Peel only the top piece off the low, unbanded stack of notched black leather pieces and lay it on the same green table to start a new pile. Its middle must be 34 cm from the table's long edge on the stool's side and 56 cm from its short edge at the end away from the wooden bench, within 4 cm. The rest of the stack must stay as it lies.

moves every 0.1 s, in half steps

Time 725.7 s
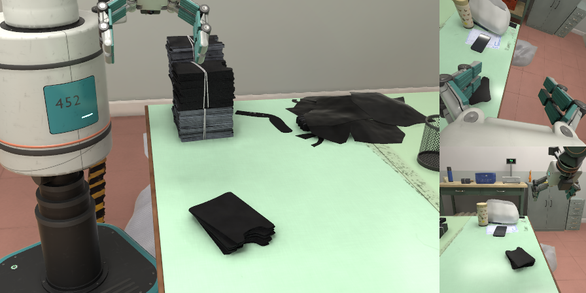C527 R478553424511566426402495481120e421425517

R498498501500500500491
R508510500502500501500
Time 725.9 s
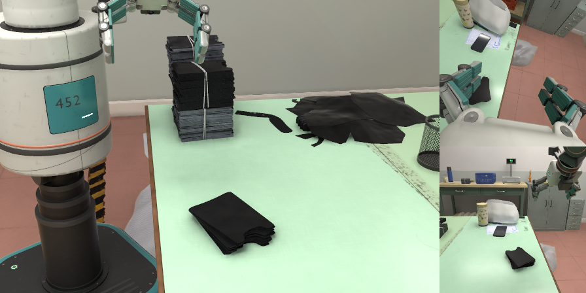C527 R478553424511566426402495481119e421425517

R523528500508502500474
R540550497515504500500
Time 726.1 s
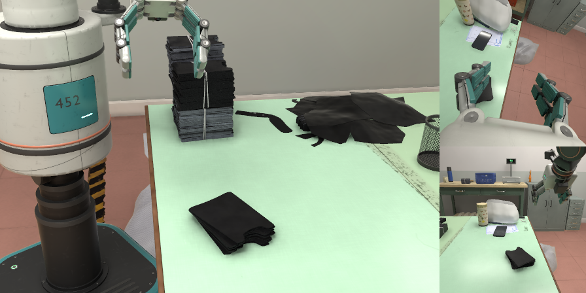C527 R480556424511568428402495481095e424426515

R554568499519504499482
R560578501521506500500
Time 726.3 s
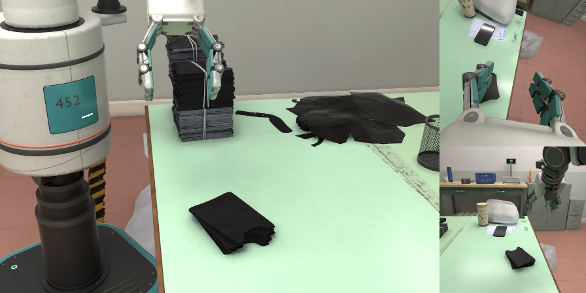C527 R488566424509574434401497483078e432430509

R558582500520506502477
R554584501521504500500
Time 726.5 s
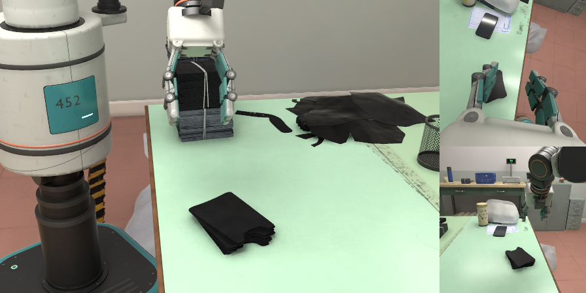C527 R495576423507579439401497485061e441435503

R550586500521504500482
R544588500523506500500
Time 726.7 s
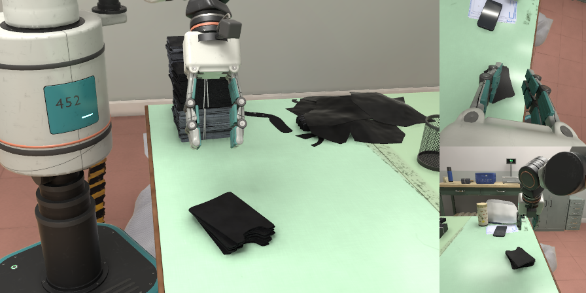C527 R499584423506582444401498486051e448442497

R539590501523506500500
R529586500519504499500
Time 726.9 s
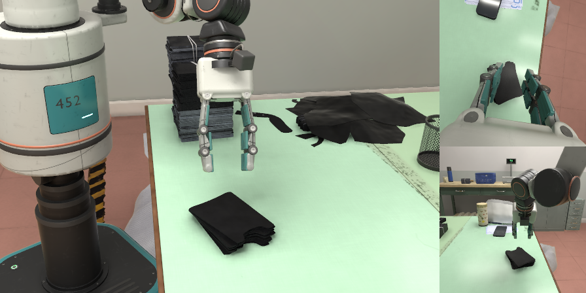C527 R505597423504588452401499489050e455449492

R521578500517504499500
R510562501515504500500
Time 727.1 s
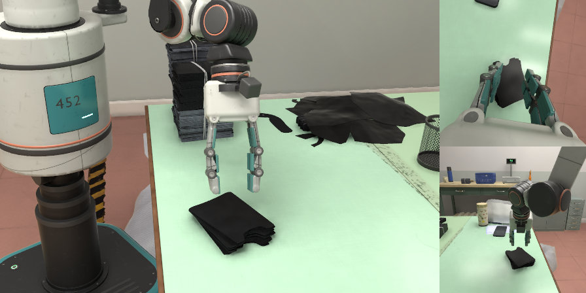C527 R507606423504590457400500491050e460456488

R504546501512502501500
R500528500508500500500
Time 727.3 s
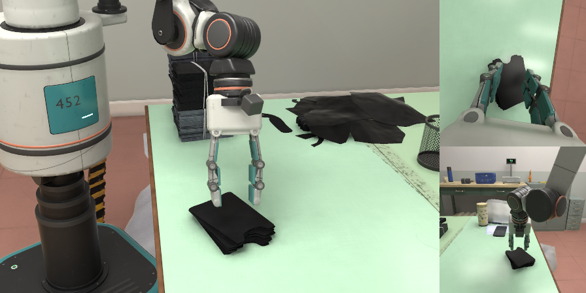C527 R508611423503592461400500491050e462460485

hold
R498498501
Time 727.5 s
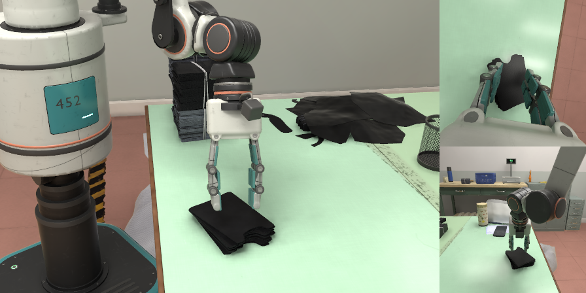C527 R508612423503592462400500491050e463462484

hold
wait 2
R498496499
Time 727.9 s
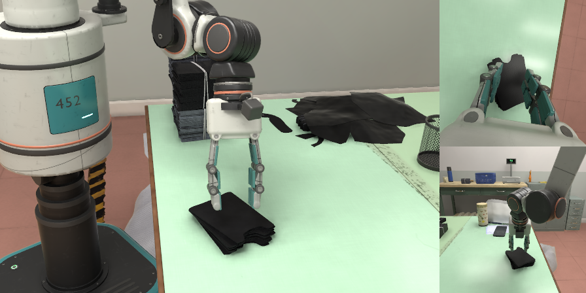C527 R508612423503592462400500491050e463462484

R496494499
hold
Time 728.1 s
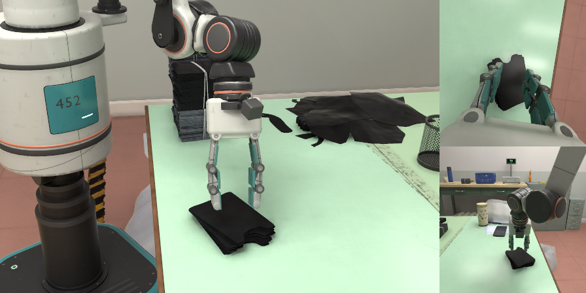C527 R507611423503592462400500491050e462461484

hold
hold
R498500499
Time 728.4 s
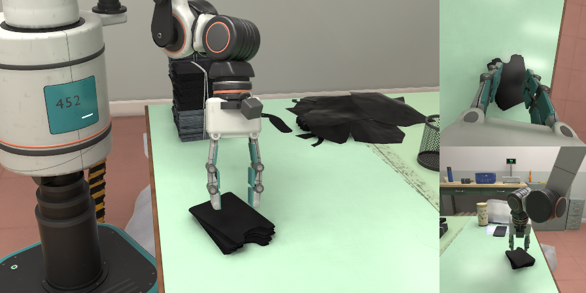C527 R507611423503592462400500491050e462461484

R494502498
R493506496
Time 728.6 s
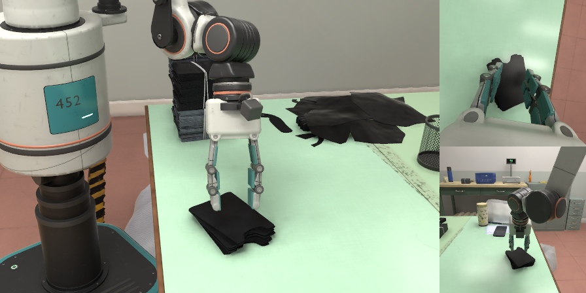C527 R507612423503592462400500491050e462462484

R495508496
R496508499
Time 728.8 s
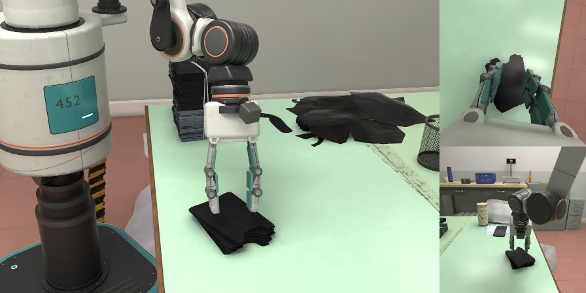C527 R507613423503592462400500491050e463463483

R498508501
R498508499
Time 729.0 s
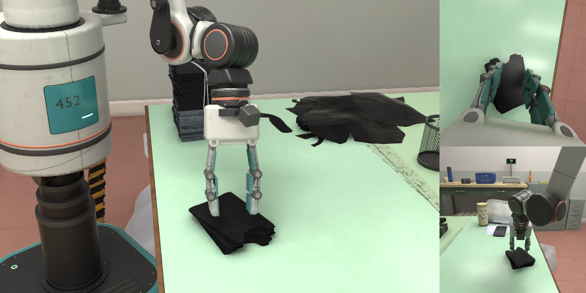C527 R507614423503592462400500491050e463464482

R498508499
R498508499
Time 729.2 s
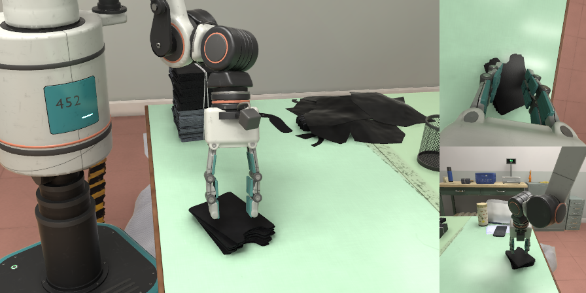C527 R507615423503592462400500491050e464465482

R498508501
R498508501
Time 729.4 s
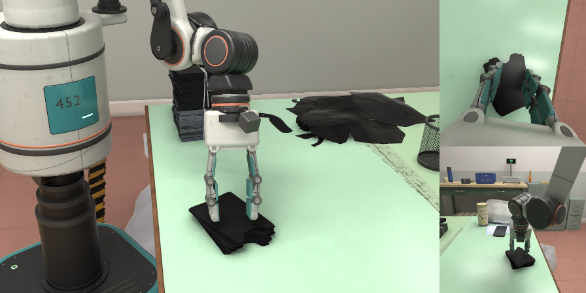C527 R507617423503592462400500491050e464466481

R498508499
R498508499
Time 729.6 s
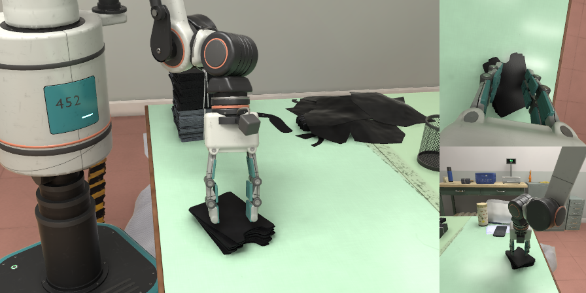C527 R507617423503592462400500491050e465466481

R498498499
R498496499
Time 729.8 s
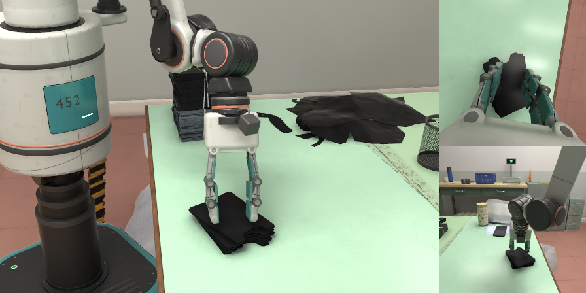C527 R507617423503592462400500491050e465466481

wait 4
R498502499
R498504499
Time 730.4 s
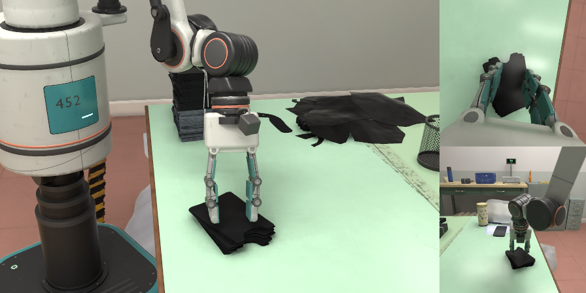C527 R507617423503592462400500491050e465466481

R498504499
R498506499501502498490
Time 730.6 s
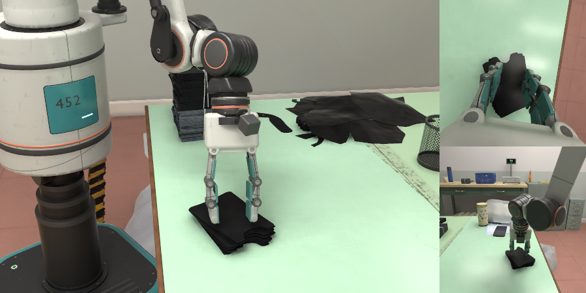C527 R507617423503592462400500491050e465467481

R498508499501502498490
R498508499498500499490
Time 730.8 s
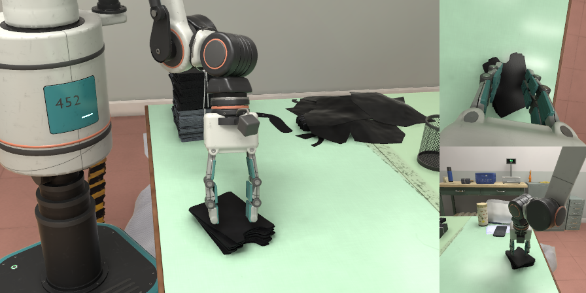C527 R507618423503592462400500492050e465467481

hold
R500508500500500500490
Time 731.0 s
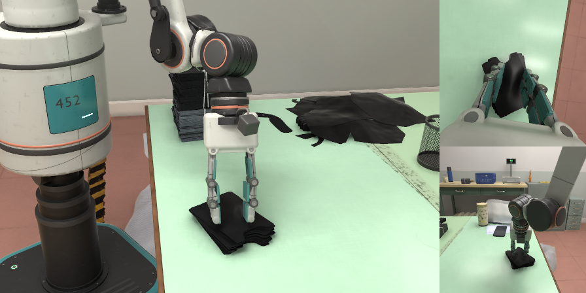C527 R506617423503592461400500492041e465467481

R500508500501500498490
R500508500501500498490
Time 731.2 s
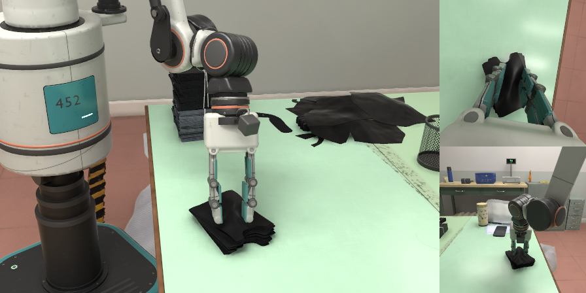C527 R507618423503592462400500492037e465467481

R499508498498500499490
R499508498498500499490
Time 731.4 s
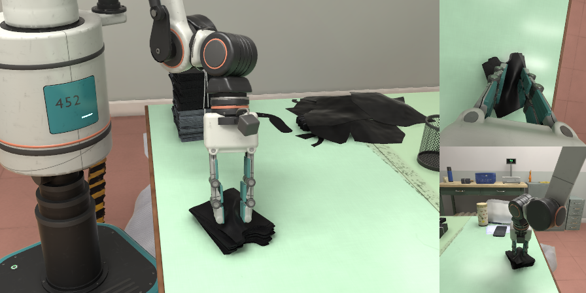C527 R506617423503592462400500492025e465467481

R500508500500500500490
hold
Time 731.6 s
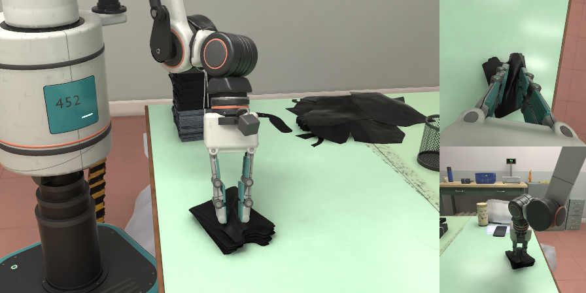C527 R507618423503592462400500491024e465467481

hold
R498508499499500498497
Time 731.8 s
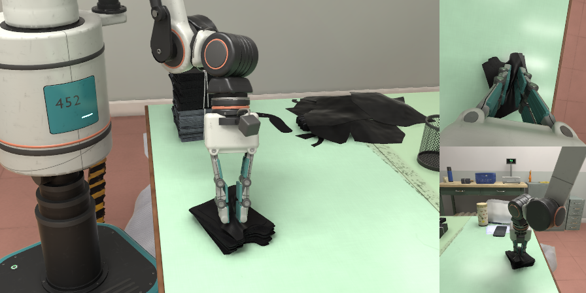C527 R507618423503592462400500491016e465467481

hold
hold
